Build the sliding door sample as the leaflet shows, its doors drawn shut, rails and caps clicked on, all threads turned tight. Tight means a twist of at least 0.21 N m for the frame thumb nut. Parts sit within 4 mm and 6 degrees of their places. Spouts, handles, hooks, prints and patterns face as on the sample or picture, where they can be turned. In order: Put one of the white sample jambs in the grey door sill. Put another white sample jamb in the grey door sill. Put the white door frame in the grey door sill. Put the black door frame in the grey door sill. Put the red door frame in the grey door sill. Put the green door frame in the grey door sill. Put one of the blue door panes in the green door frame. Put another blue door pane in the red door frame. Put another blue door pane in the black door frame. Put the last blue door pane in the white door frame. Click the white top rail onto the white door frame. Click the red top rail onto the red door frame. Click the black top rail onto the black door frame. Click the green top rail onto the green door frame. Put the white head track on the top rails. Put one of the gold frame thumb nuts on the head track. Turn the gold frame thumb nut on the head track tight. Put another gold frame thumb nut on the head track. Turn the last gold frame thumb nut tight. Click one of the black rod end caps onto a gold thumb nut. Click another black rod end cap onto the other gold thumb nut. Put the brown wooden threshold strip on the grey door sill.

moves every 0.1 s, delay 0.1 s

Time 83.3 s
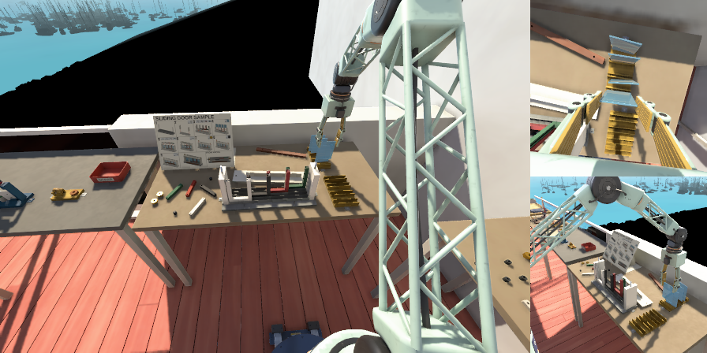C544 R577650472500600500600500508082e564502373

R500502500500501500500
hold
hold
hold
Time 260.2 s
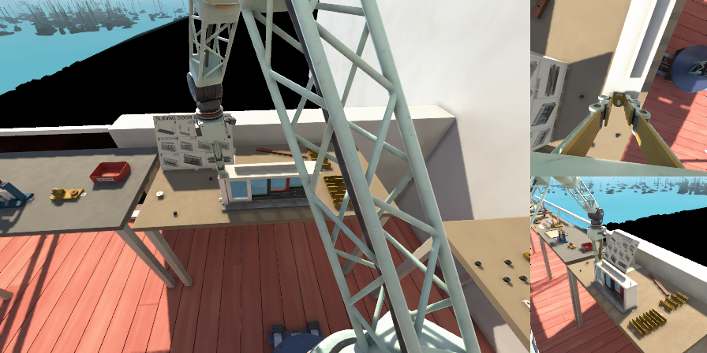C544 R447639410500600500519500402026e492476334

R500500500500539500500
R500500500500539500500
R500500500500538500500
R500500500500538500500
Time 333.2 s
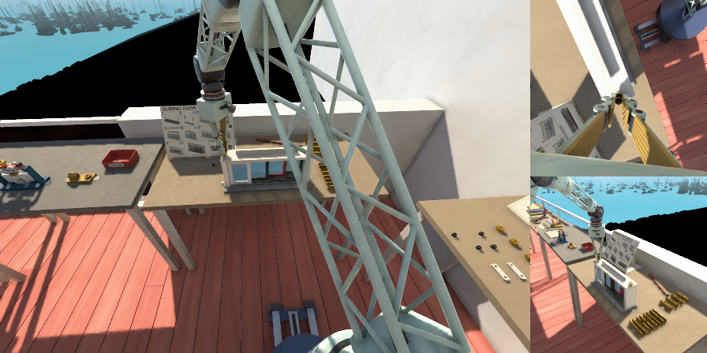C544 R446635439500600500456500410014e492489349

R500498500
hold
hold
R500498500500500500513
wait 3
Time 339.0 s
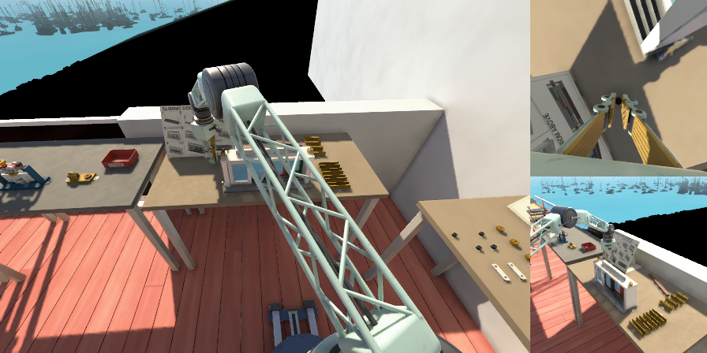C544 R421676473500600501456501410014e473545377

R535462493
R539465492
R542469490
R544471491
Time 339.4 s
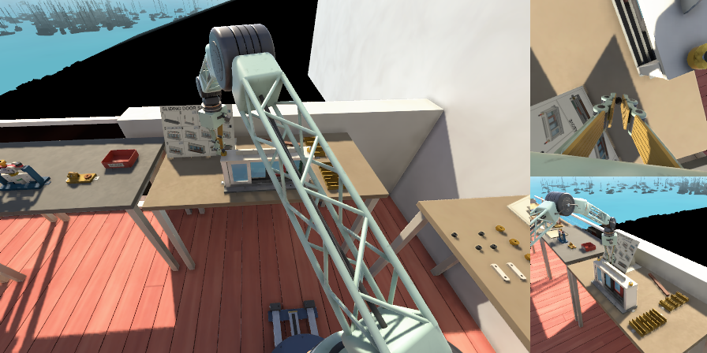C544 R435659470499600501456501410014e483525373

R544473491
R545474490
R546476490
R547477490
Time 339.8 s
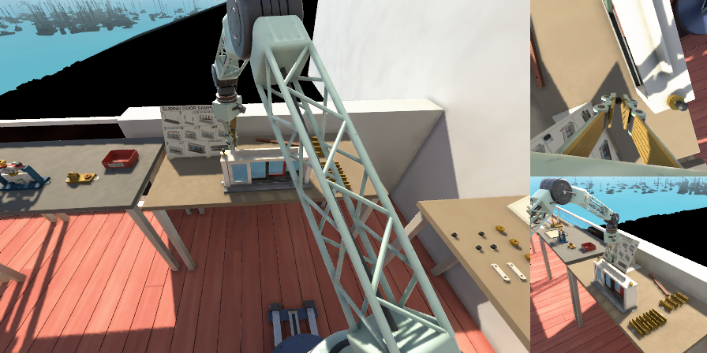C544 R455647465499600501456500410014e496508367

R547478490
R548479490499499498500
R548480490
R548481490
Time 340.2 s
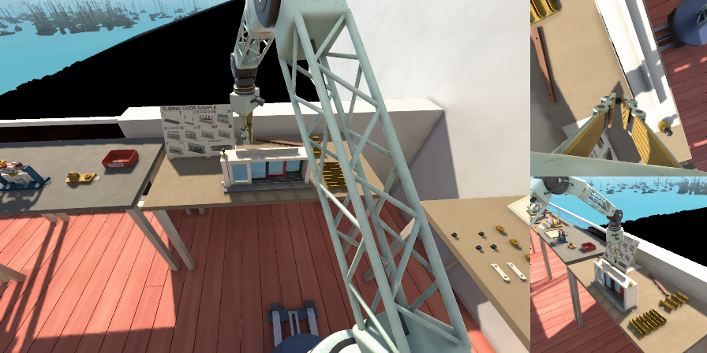C544 R475637461499600501457501410014e508495362

R549481490
R549481490
R549482490
R549483490
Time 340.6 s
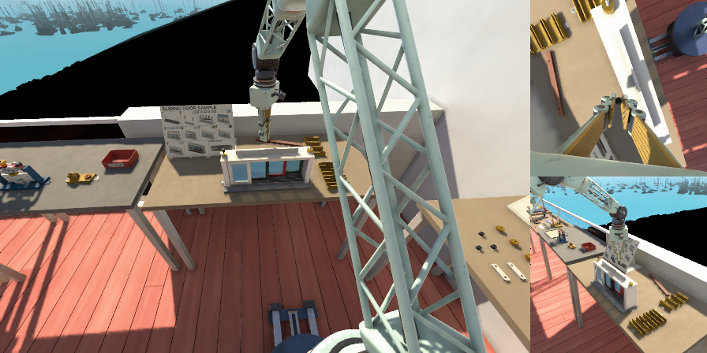C544 R496629456499600502457501410014e521485356

R549484490
R549486490
R550487489
R551489489
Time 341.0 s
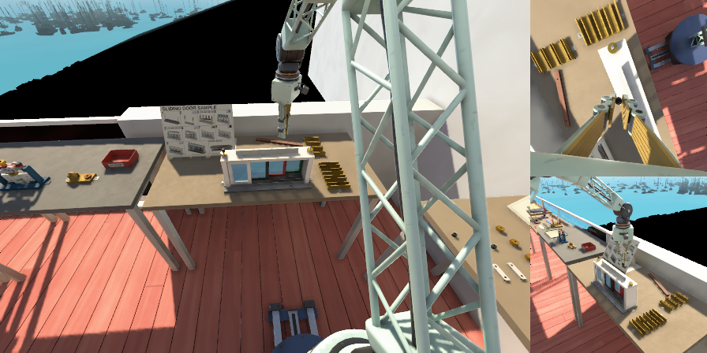C544 R518621452499600501457501410014e532477350

R552492489
R550497490
R545506491
R537514493
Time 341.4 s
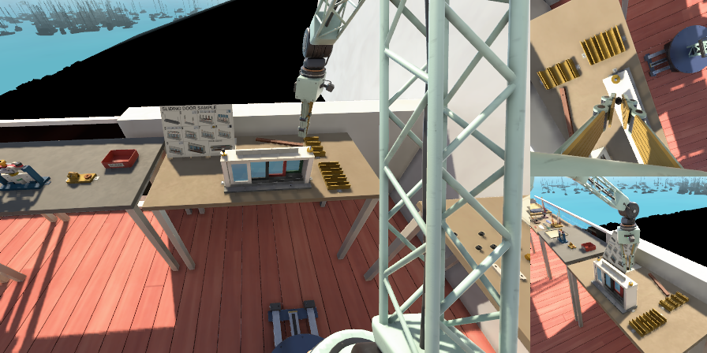C544 R540618447499600501457500410014e544472345

R523520496
R510521498
R503516500
R500509500
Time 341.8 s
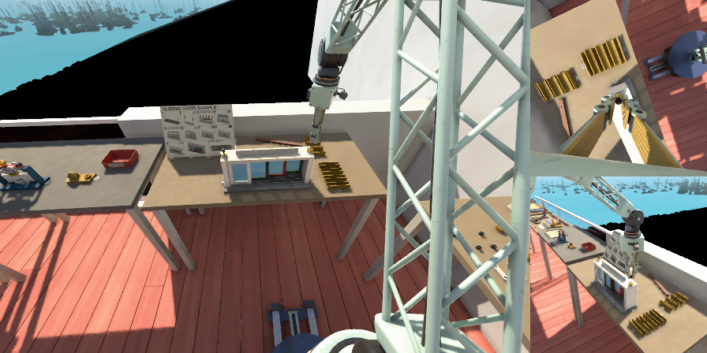C544 R551625445499600500457500410014e550474347

hold
hold
hold
hold
hold
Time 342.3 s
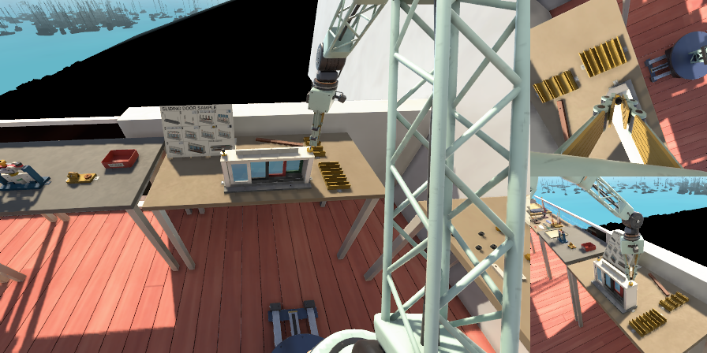C544 R551628445500600500457501410014e549475348

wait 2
R497503502
R494507504
R494509504
R496508503
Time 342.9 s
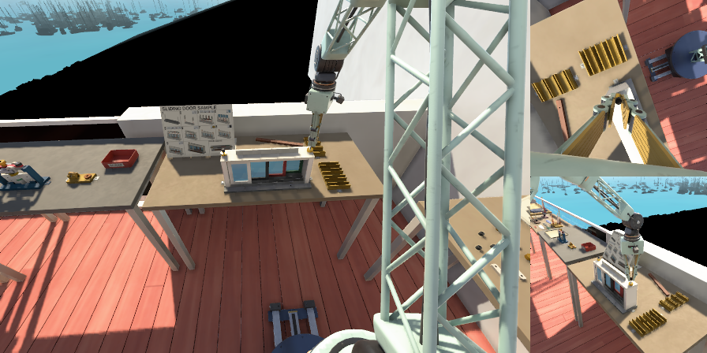C544 R550630446501600500457500410014e549476349

R498507501
R499507500
R500508500
R500508500
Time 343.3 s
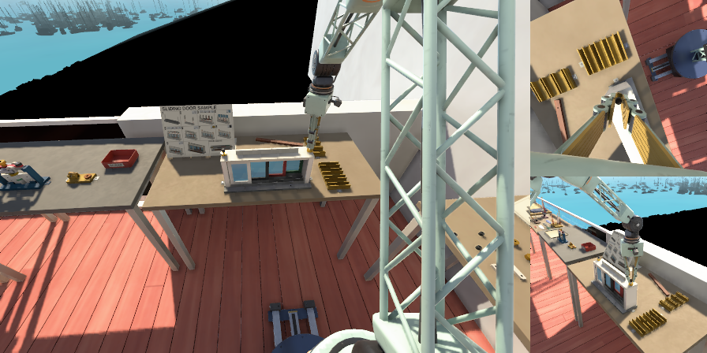C544 R549633446500600500457500410014e548478351

R500509500
R500509500
R500512500
R500515500
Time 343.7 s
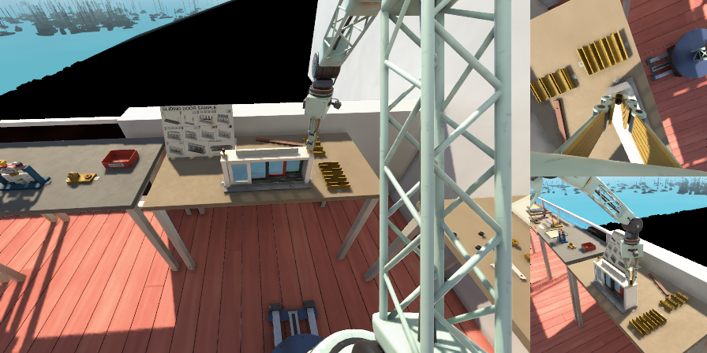C544 R549635447500600501457501410014e548479353

hold
R500515500499500500500
hold
hold
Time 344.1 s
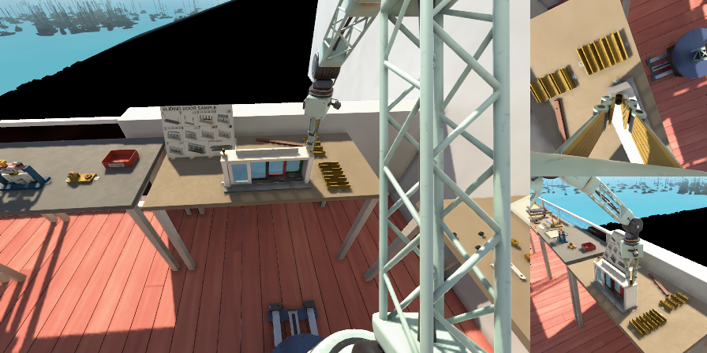C544 R549635447500600500457500410014e548479353

R500509499
R500504500
R500501500
R500498500
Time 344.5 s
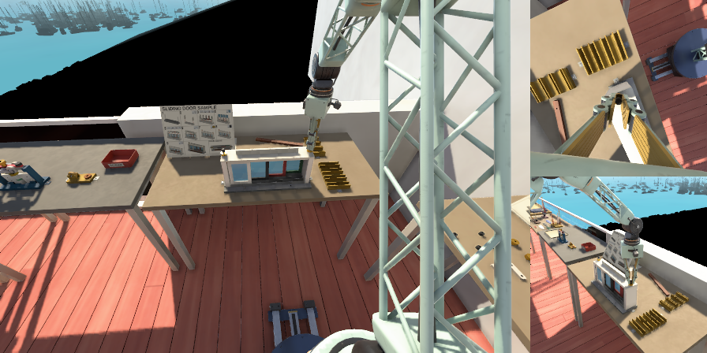C544 R549635446500600500457500410014e548479352

hold
hold
hold
R500498500500500500514
hold
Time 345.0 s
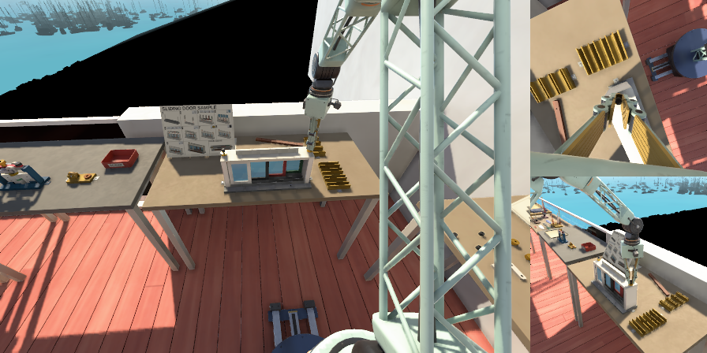C544 R549635446500600500457500410014e548479352

hold
hold
hold
hold
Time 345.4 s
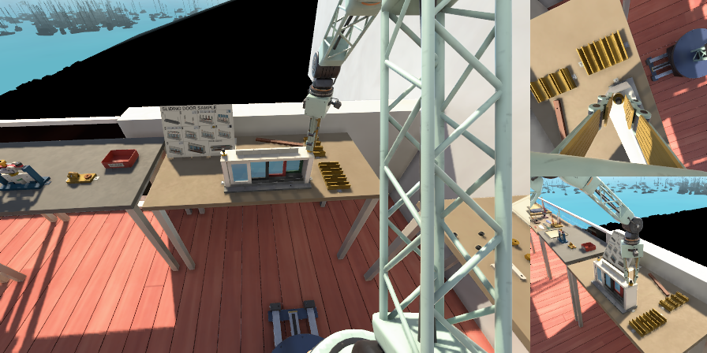C544 R549634446500600500457500410028e548478352

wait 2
R500494500
R500487501500500500509
R498480506
R495479514501499500500
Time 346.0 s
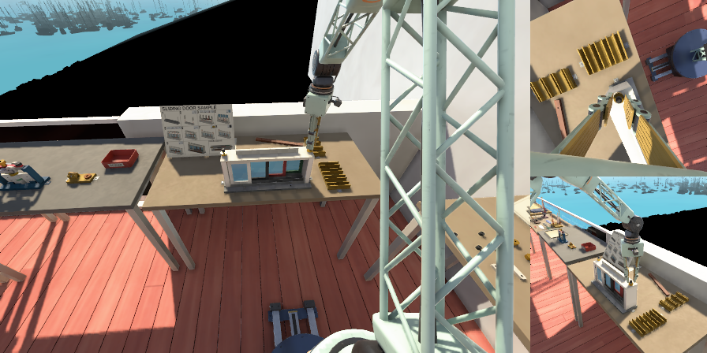C544 R549632447500600500457500410028e548477351

R489483528502498499500
R485491540502497499500
R483499547502496499500
R483504549503496499500
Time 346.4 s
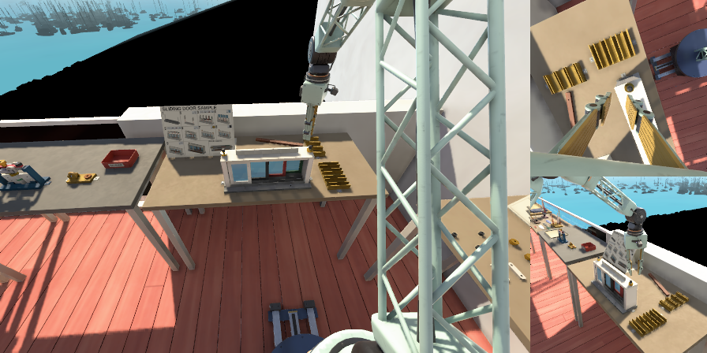C544 R545624458501600502459502409037e546480354

R482506549504497499500
R482508549505497499500
R482510548505496500500
R482510548505496500500
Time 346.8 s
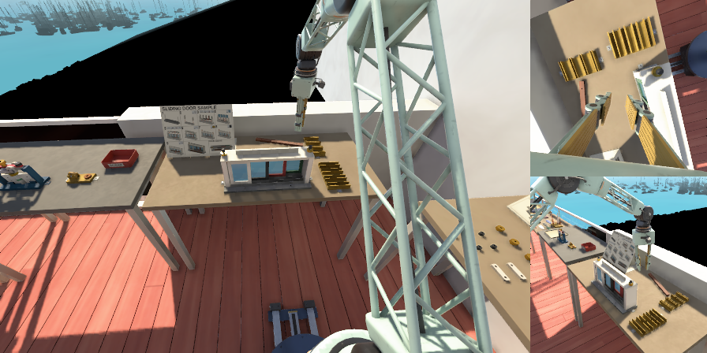C544 R537626479502600505464505407037e541494367

R483512549506497499500
R482513549506497499500
R482514548506496499500
R483516548505496499500
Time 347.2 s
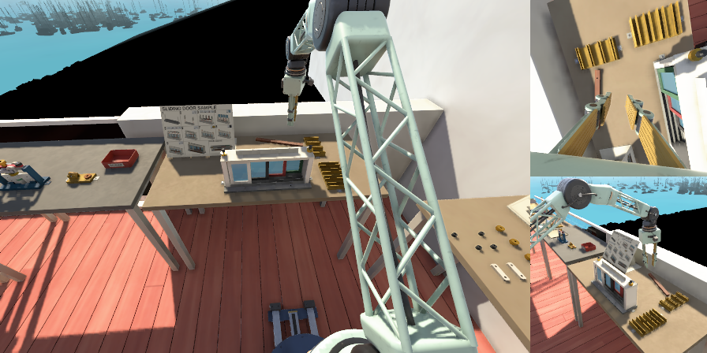C544 R529630500503600509469510405037e536512380

R484517546505497499500
R484520545506497499500
R485522539506497499500
R488523534
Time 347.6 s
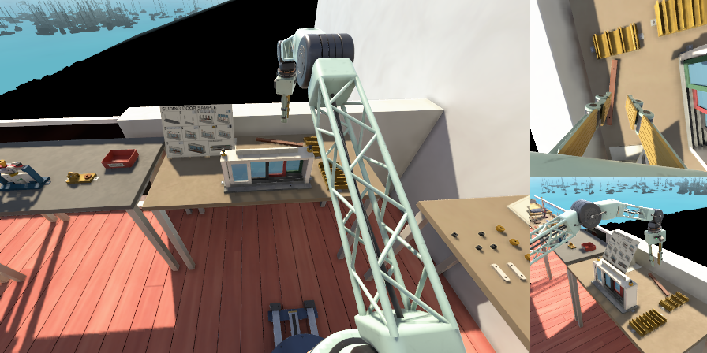C544 R522637519504599513474514404037e531537392

R491523527504498500500
R494523519
R497517511503499500500
R499512507
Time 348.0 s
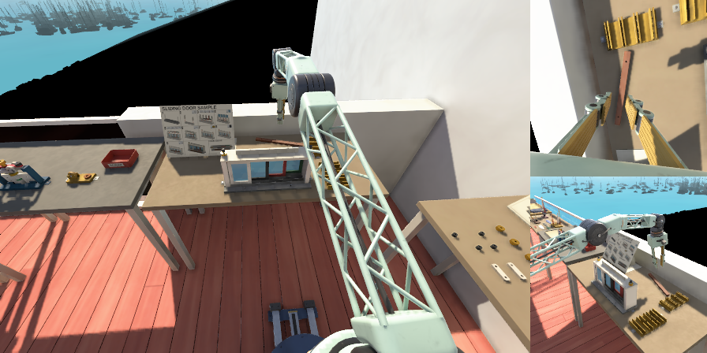C544 R518646530504599516477517404037e528560399

R499505502
R499502501
R500500501
hold
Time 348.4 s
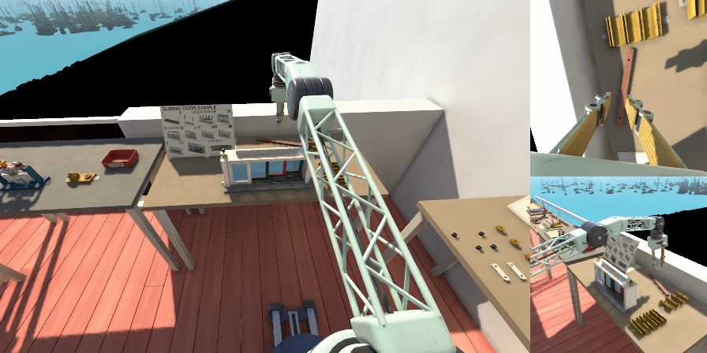C544 R517649532504598518478518404037e528561400

hold
hold
R500502500
R500507500e500507500
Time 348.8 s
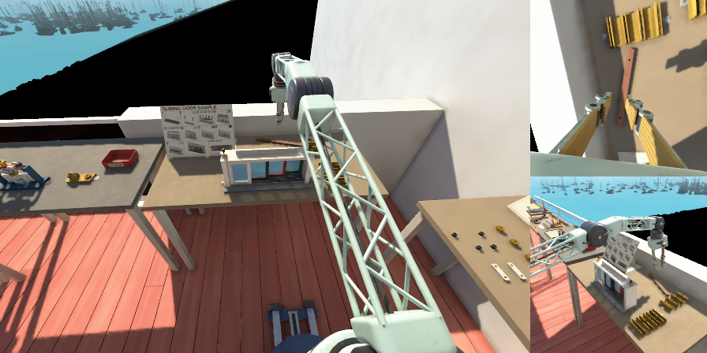C544 R517649532504598518478519404037e528561399

R500514500e500515500
R500522500e500520500
R500525500e500521500
R500525500e500521500
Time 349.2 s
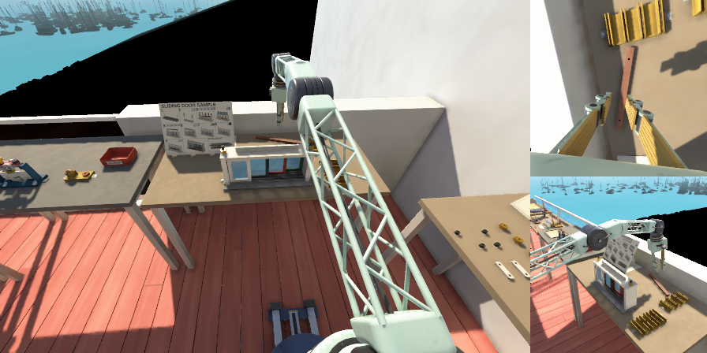C544 R517650532504598518478519404037e528561399

R500523500e500520500
R500519500e500519500
R500518500e500519500
R500520500e500521500
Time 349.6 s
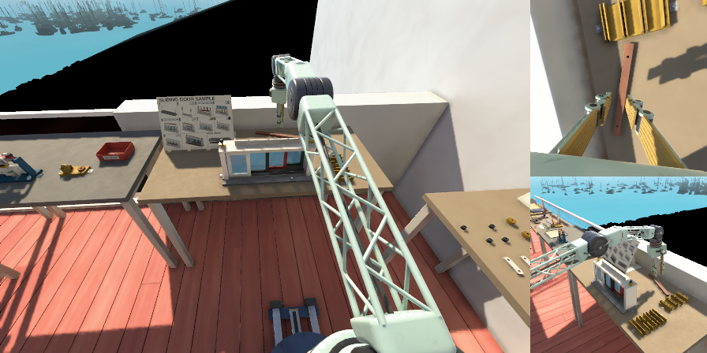C544 R517651532504598518478519404037e528561400

R500522500e500522500
R500522500e500522500
R500520500e500522500
R500516500e500521500
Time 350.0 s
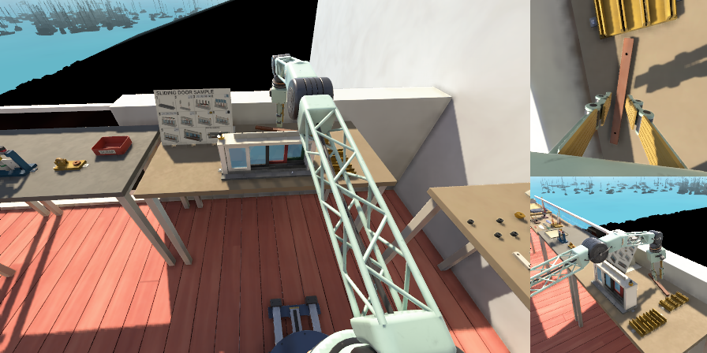C544 R517651532504598518478519404037e528561399

R500510500e500515500
hold
hold
hold
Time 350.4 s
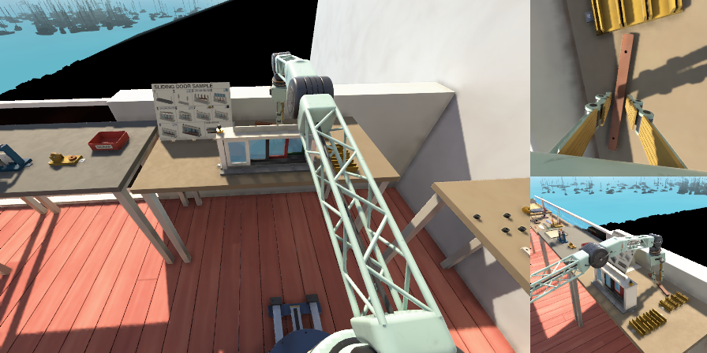C544 R517649532504598518478519404037e528561399

hold
hold
R499506501
R498511501501500500500
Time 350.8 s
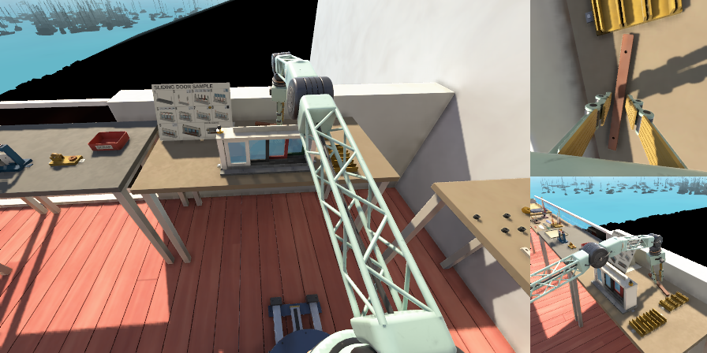C544 R517649532504598518478519404037e528561399

R499514501
R500509500
R500507500
hold
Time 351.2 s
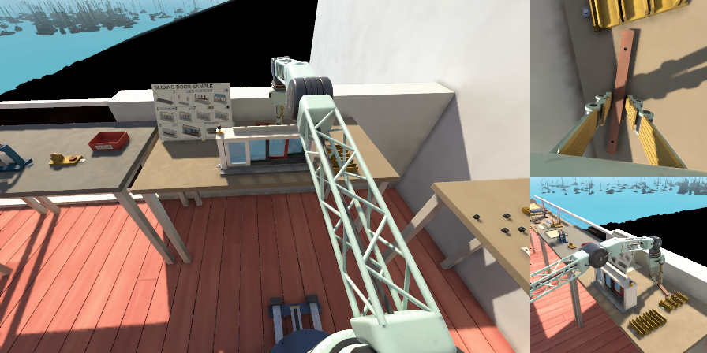C544 R517654532504598519478519404037e528561399

hold
R500500501500500500463
hold
hold
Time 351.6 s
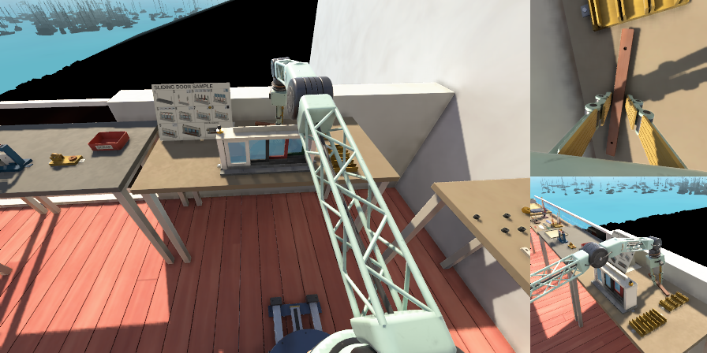C544 R517654532504598519478520405037e528561399

hold
hold
hold
R500493499
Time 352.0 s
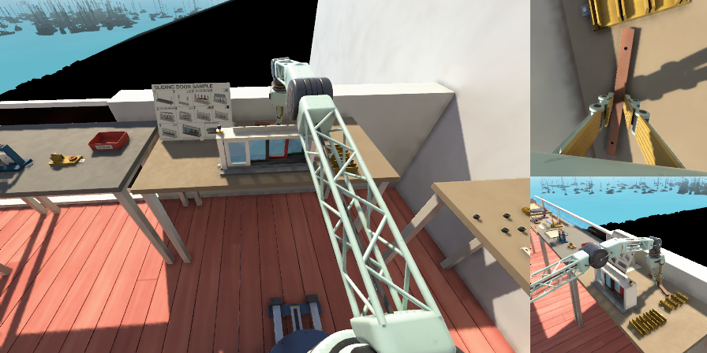C544 R517655532504598519478520405025e528561400

R500484499
R499471498
R499462497
R499452493
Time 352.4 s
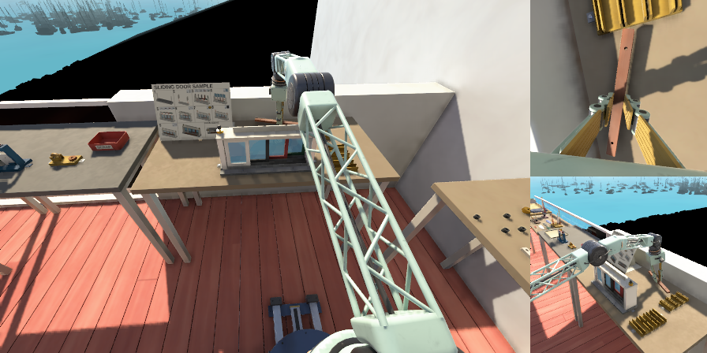C544 R517646532504598519478520405025e528558398

R499449489500499500500
R498448484
R497450480500499500500
R496455475499498500500
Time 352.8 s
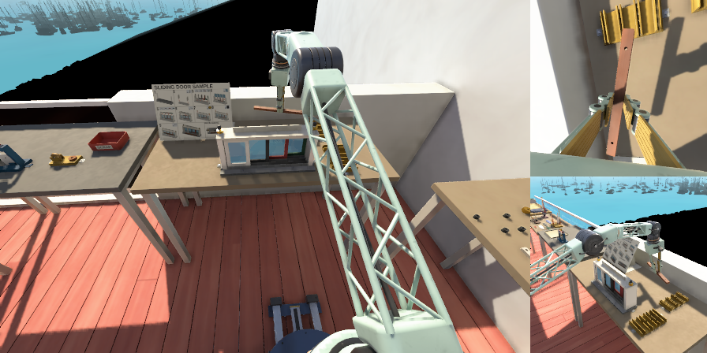C544 R516624527504598521479521405025e528541393

R496459471499498500500
R496464468499498500500
R496468465499498500500
R496471462499498500500
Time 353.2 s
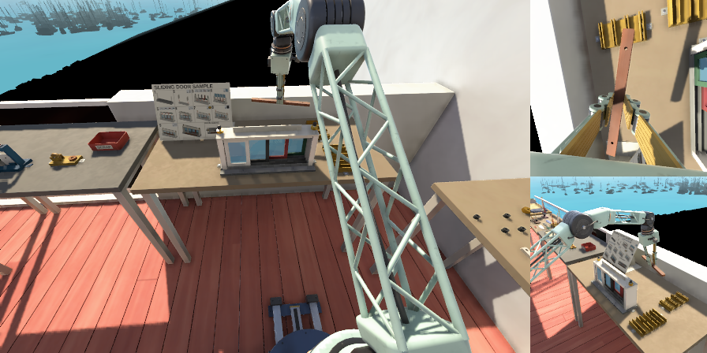C544 R514607513503598522482522404025e528515381

R495474457499497500500
R494477453499497500500
R494481451499497500500
R493485449498497500500
